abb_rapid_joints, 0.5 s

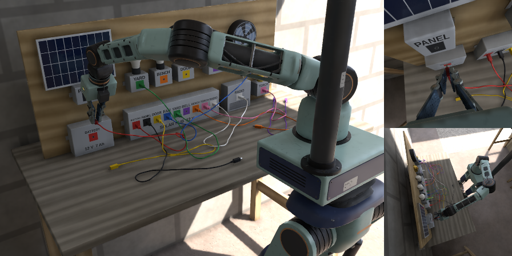R joints -71 69 -64 70 54 46 14, 643 395 155, 49 -1 -87, -2 -100 0, 11. Torso joints 405. Base. Camera -566 803 684, 75 -50 -43, -56 -83 -3
MoveAbsJ [-70.5,69.2,-64.3,69.8,53.6,46.4,14.0], vmax, fine, tool0;
g_MoveTo 10.8;
Set_torso [405.1];
Set_base [0.0,0.0,0.0];

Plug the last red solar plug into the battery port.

MoveAbsJ [-69.9,71.3,-62.4,69.8,54.3,43.9,14.3], vmax, fine, tool0;
g_MoveTo 0.0;
Set_base [0.1,0.0,0.0];
